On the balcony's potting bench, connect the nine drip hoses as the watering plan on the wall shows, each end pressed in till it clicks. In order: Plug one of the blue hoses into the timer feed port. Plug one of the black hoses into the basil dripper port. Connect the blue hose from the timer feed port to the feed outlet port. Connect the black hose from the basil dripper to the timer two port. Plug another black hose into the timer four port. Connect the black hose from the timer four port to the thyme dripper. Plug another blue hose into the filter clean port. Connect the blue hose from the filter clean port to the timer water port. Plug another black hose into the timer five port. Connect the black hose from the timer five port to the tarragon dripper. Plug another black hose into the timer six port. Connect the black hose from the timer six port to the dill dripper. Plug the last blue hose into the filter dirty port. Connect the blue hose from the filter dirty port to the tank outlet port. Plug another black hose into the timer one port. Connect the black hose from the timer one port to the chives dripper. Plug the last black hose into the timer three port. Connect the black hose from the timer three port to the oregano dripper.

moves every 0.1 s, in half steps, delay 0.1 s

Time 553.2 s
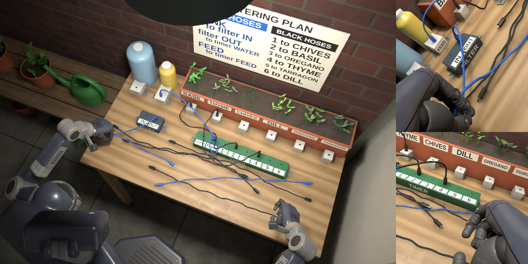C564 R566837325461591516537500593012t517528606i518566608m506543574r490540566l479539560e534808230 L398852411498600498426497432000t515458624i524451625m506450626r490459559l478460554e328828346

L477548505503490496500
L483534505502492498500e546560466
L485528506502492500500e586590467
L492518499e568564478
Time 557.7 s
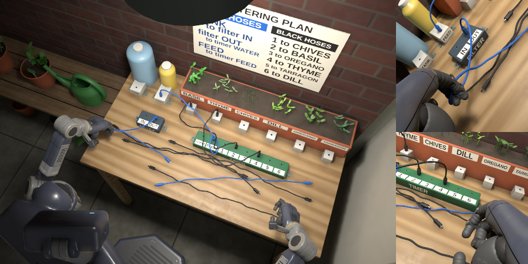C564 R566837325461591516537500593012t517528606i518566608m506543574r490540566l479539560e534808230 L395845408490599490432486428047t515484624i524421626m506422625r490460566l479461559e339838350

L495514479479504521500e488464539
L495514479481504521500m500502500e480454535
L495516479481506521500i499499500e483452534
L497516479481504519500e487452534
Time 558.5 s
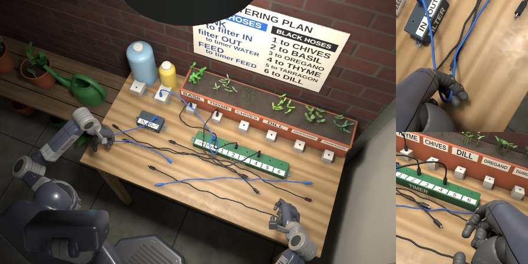C564 R566837325461591516537500593012t517528606i518566608m506543574r490540566l479539560e534808230 L393851400463587466437450441047t515484624i523422626m506423625r490460566l479461559e334821364

hold
hold
Lt501500500i501498501m500499500
Lt516492501i502483500m501492502r500500503
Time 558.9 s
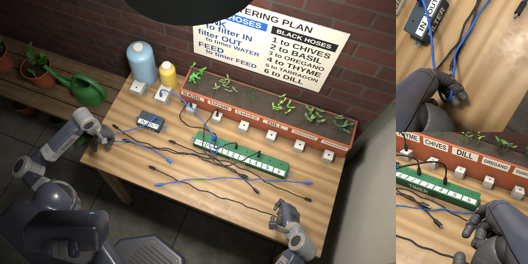C564 R566837325461591516537500593012t517528606i518566608m506543574r490540566l479539560e534808230 L393850400463587466436450441046t515484624i523423625m506423625r490460566l479461559e334821364

Lt542470492i505466495m501468501r499497525l500502508
Lt551449477i508446480m500441488r495464552l493486536
Lt534439464i509447468m499439476r489412539l480446542
Lt513456469i505467475m499459475r488398501l473422517
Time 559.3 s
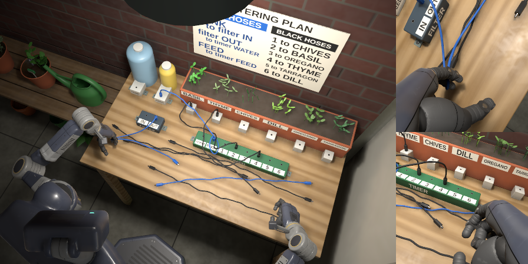C564 R566837325461591516537500593012t517528606i518566608m506543574r490540566l479539560e534808230 L393850400463587466436450441057t565448612i530378615m507374622r488444609l478457585e334821364

Lt500478484i503484483m499479480r492429475l475434490
Lt499491493i501494492m500490488r497475480l491467481
Lt499496497i500498497m500496495r499493491l498488488
Ll501494493
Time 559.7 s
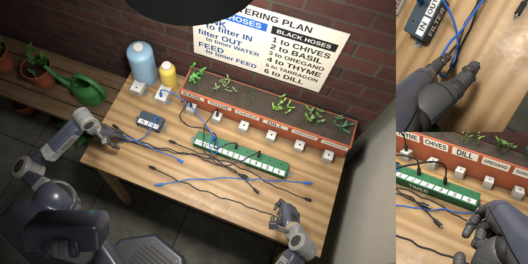C564 R566837325461591516537500593012t517528606i518566608m506543574r490540566l479539560e534808230 L393850400463587466436450441051t570413587i534353592m506342596r477356599l451380586e334821364

Lt499499500i500500501m500501502r500496495l500496496
L495492493
L487476482e480474497
L478460472e464450495
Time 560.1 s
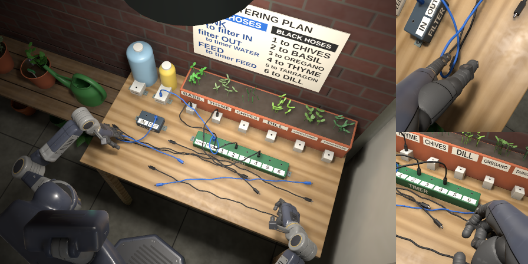C564 R566837325461591516537500593012t517528606i518566608m506543574r490540566l479539560e534808230 L392849399463587466436450441049t569412587i534354593m506343598r477352594l451376582e334821364

L476450472e460436494
L479442477e466422499
L482432485e469410501
L487430492e477410503
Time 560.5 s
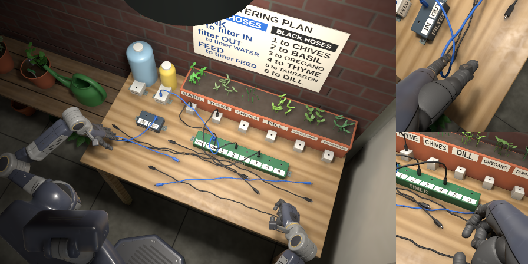C564 R566837325461591516537500593012t517528606i518566608m506543574r490540566l479539560e534808230 L388837394463587467436450441049t569412587i534354593m506344599r477352594l451376582e325807362

L490438497e488418502
L492454497e492438499
L496478497
L498494500500500500500
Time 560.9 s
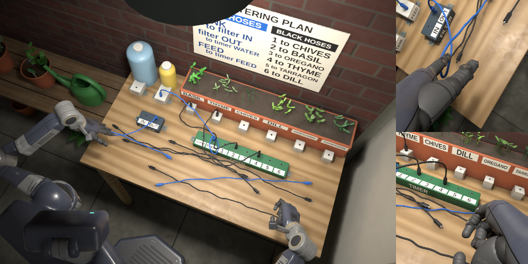C564 R566837325461591516537500593012t517528606i518566608m506543574r490540566l479539560e534808230 L386825393463587466436450441049t569412587i534354593m506344599r477352594l451376582e321789362

hold
hold
L495518503497504510500
L493538507495508519500e515476522
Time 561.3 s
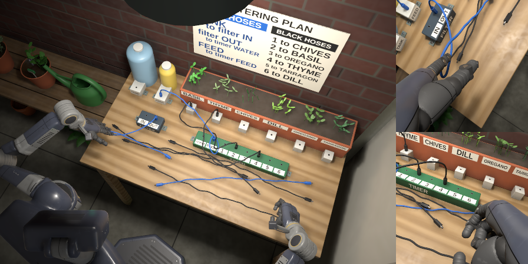C564 R566837325461591516537500593012t517528606i518566608m506543574r490540566l479539560e534808230 L386826393462586466437449441049t569412587i534354593m506344599r477352594l451376582e321789362

L493550509494510525500e520464529
L492554513494512527500e527478536
L490556513494512527500e532494539
L490558513494512527500
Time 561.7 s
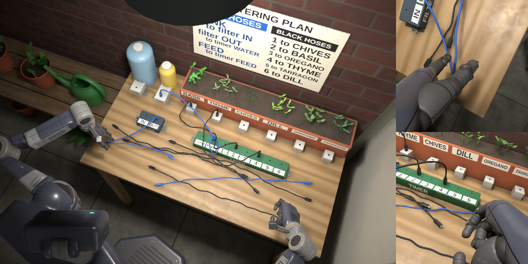C564 R566837325461591516537500593012t517528606i518566608m506543574r490540566l479539560e534808230 L383837396443575465444434450049t569412587i534354593m506344599r477352594l451376582e326784368

L490558511494512527500
L491546507494512525500
L489496494496506512500e511470510
L487442482500498498500e486436484
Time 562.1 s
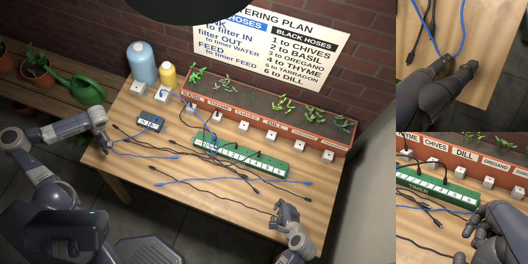C564 R566837325461591516537500593012t517528606i518566608m506543574r490540566l479539560e534808230 L381846398427560467454421459049t569412587i534354593m506344599r477352594l451376582e334783377

L486414474501494492500e477422468
L486412472502492490500e479426462
L489426476501494492500e483450467
L492446485499496494500e487484480
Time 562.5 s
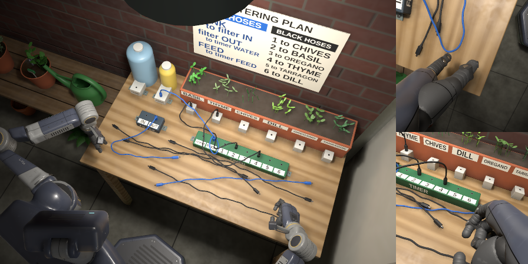C564 R566837324461591516537500593012t517528606i518566608m506543574r490540566l479539560e534808230 L378829393432565465452425455049t569412587i534354593m506344599r477352594l451376582e330770371

L493470491e495502493
hold
L498500500500498500500
hold
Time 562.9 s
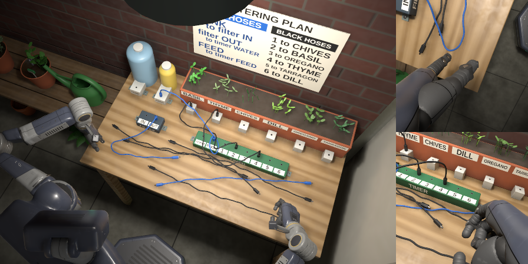C564 R566837325461591516537500593012t517528606i518566608m506543574r490540566l479539560e534808230 L378824391434566464450426455049t569412587i534354593m506344599r477352594l451376582e327768367

hold
Lt504510506i498505506m500501501r500501501
Lt502539524i495517518m500510510r502524520l501508508
Lt480571536i492530526m501530521r507570525l510538523
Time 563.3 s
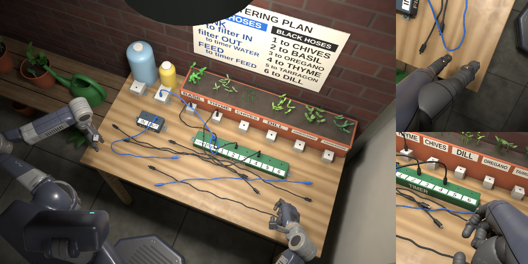C564 R566837325461591516537500593012t517528606i518566608m506543574r490540566l479539560e534808230 L378824391434566463451426455051t571417591i533357597m506346601r477354595l451376582e328768367

Lt449584529i492531523m501538521r512599492l523573508
Lt452563513i494522513m500536512r510579455l525572473
Lt469535500i497513506m500521504r506537452l513545457
Lt490514497l507512472
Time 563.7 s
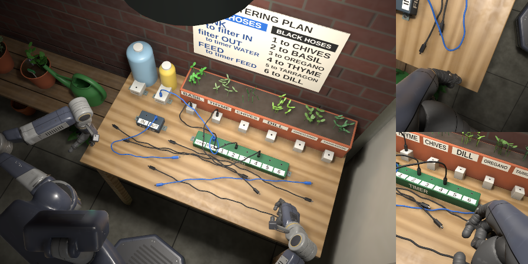C564 R566837325461591516537500593012t517528606i518566608m506543574r490540566l479539560e534808230 L378824392434566463451426455096t527504625i524390623m506389625r490458583l473458580e328768367

Lt491505498r500502492l504501492
Lr500499495l501500496
Re498522514 Lt495500500
Re492546525 Lr500499499
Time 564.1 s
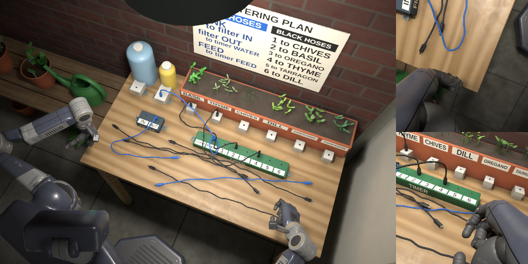C564 R566837325461591516537500593012t517528606i518566608m506543574r490540566l479539560e534808230 L378824392434566463451426455096t516513623i524394624m506394625r490460567l479461562e328768367

Re491552533 Lr500500499
Re490548537
Re488546539
Re488542541
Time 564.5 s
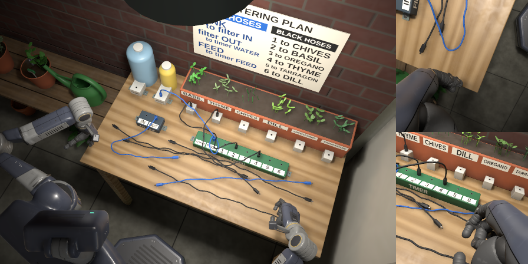C564 R566837325461591516538500593012t517528606i518566608m506543574r490540566l479539560e531821238 L378824392434566463451426455096t515512623i524394624m506394625r490460566l478461560e328768367

Re489538543
Re489534545
Re490526539
hold
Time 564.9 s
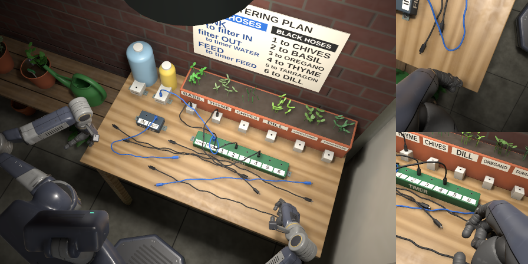C564 R566837325461591516538500593012t517528606i518566608m506543574r490540566l479539560e528829247 L378824392434566463451426455096t515512623i524394624m506394625r490460566l478461560e328768367

hold
hold
R478494515500498498500i500499499 L514500500501492492500t500496501i500507501m500504500
R452488535499494494500i500499500 L530502505503484482500t500488501i500515501m500512500
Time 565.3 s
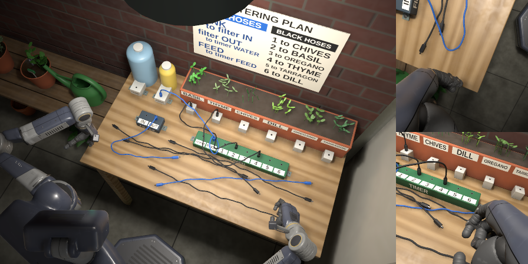C564 R564836326461591516537500593011t517528606i518566608m506543574r490540566l479539560e528830248 L379824392437568462450427453096t515511623i524396625m506395625r490460566l478461560e328769368

R436486549497490491500t500501500 L541502510504480476500i500514501
R427486556497490491500 L545504511504478474500t499487500i500511500m500511500
R422488559500490490500 L547504509504476472500t499488500i500511500m500512500
R422490559500488490500 L547504507504476472500t500487500i500511500m500512500
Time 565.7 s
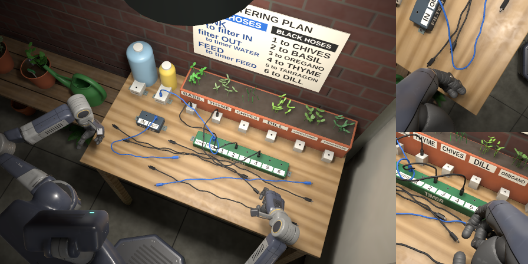C564 R549834338467594512530499595010t517529606i518565608m506543574r490540566l479539560e527832253 L390826394458579456446439442069t515495624i524414626m506410626r490460566l478461560e327774368

R423492557500488490500e504498529 L545504507504476472500t500487500i500511500m500512500e494524497
R423494557500490490500e505494531 L547504507504476472500t500489500i500512500m500512500e494524497
R423496557499490492500 L547504507504476472500t500490500i500511500m500512500e492532497
R423498557499490492500 L545506507504476472500t500491500i500506500m500507500e493532495
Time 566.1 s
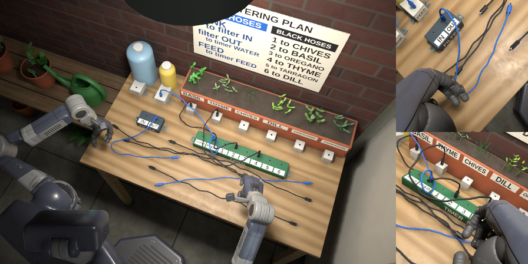C564 R534833349473596508522498597010t517529606i518565608m506543574r490540566l479539560e527832258 L400827396480586453446450432042t515482624i524427626m506424626r490460566l478461560e326779368

R423500557498490490500 L545506507504478472500t500498500i500503500m500506500
R424498557500488490500 L547506507504476472500t500497500
R424498557500488490500 L547506507506476473500i500503499m500502499l501500499
R423498557500490490500 L548506505506476473500t500495499i500503499m500503499r500500498l501500497
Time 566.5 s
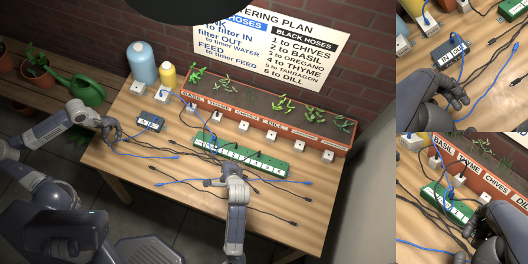C564 R517833362480598505514498599010t517529606i518565608m506543574r490540566l479539560e527830269 L412829398508589455450464421031t515477624i524432626m506431626r490460566l478461560e325786367

R423498557500490490500e497478560 L548506505504476472500t500499500i500499500m500501500r500500501l501500500
R425500555500490490500e495474562 L548506505504476472500i500498500r500500501l500500501
R425502555500490490500e488476565 L548508505504476472500m500499500l500500501
R425508555499490492500e482478566 L548508505504476472500m500499500
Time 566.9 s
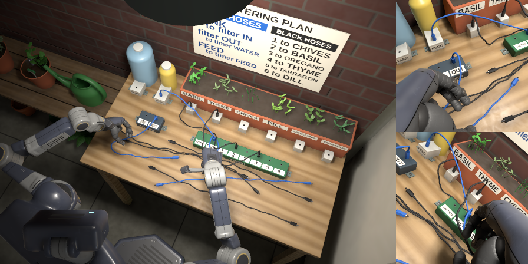C564 R498833377489599502505498600010t517529606i518565608m506543574r490540566l479539560e526824286 L425830401537585463461478411028t515475624i524432625m506432625r490460566l479461560e325797365

R427518556499490492500 L546508505504476472500
R429530552500490490500 L548508503506476473500
R436546547499490492500 L548510503506476473500
R443560540499492494500 L550514504504476472500
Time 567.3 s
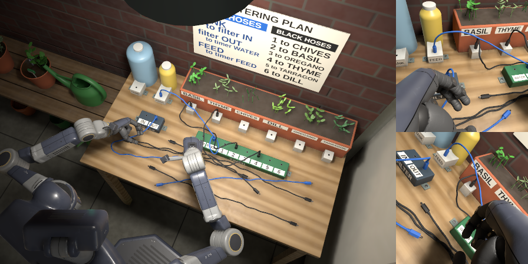C564 R484838387495600500498499600010t517529606i518565608m506543574r490540566l479539560e521821297 L435832403557578473473487405029t515475624i524431625m506432625r490460566l479461560e326805364

R452570533501494494500 L550522504504476472500
R462574527501494494500e474518514 L550530504504476472500
R471576518501496496500e479520505 L550540504506476473500
R482576511e480524499 L548546503506476475500
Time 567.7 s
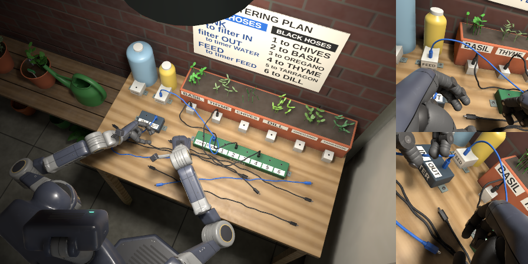C564 R474854395499600499493501600010t517529606i518565608m506543574r490540566l479539560e514824303 L447838405576564487488494401029t515475624i524431625m506432625r490460566l479461560e332822361

R491566505 L540540502503480478500
R496550499 L530532501502484484500
R498528498502498498500 L516518498503492492500
L504506499
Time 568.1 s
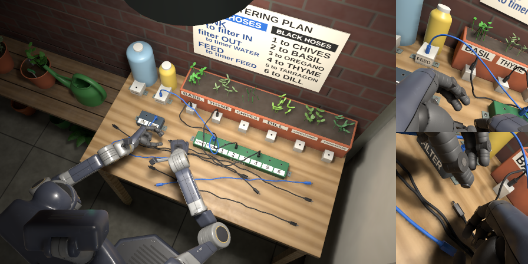C564 R472868396500600499492500600010t517529606i518565608m506543574r490540566l479539560e510829301 L456845406586552500501497400029t515475624i524431625m506432625r490460566l479461560e344842348

R500498498500500500500
hold
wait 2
R501496496 L501498496
R503496496 L501498494
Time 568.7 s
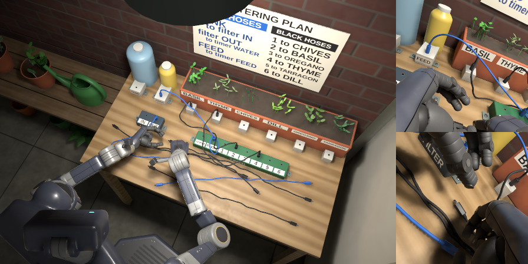C564 R472868396500600500492500600010t517529606i518565608m506543574r490540566l479539560e510830301 L456846407586552500501498400029t515475624i524431625m506432625r490460566l479461560e345844347

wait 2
L500498498
hold
R498506498
R498518498502498500500
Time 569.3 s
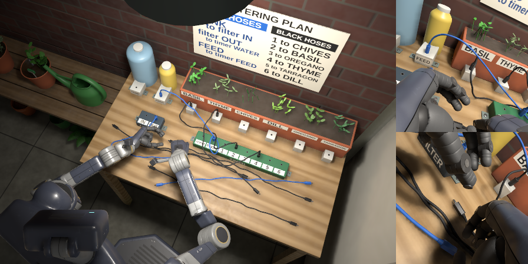C564 R472868396500600500492500600010t517529606i518565608m506543574r490540566l479539560e510830301 L456846406586552500501498400029t515475624i524431625m506432625r490460566l479461560e345844347

R498526498
R500526498
R498524498
R500520498
